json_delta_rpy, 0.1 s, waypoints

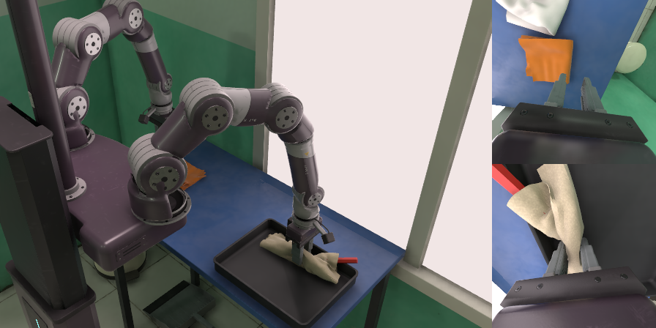R 399 -338 28, 0 0 -100, -100 0 0, 27. L 425 271 108, 1 0 -100, -1 100 0, 31. Base. Camera -444 -913 1041, 60 56 -58, 69 -72 1

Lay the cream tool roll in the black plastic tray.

{"right": {"position": {"x": -0.1, "y": 0.2, "z": 0.0}, "rotation": {"roll": -0.1, "pitch": -0.2, "yaw": 0.3}}, "left": {"position": {"x": 0.1, "y": 0.2, "z": -0.1}, "rotation": {"roll": -0.1, "pitch": 0.0, "yaw": 0.0}}, "base": {"forward": 0.1, "left": 0.4, "turn_left": 0.0}}
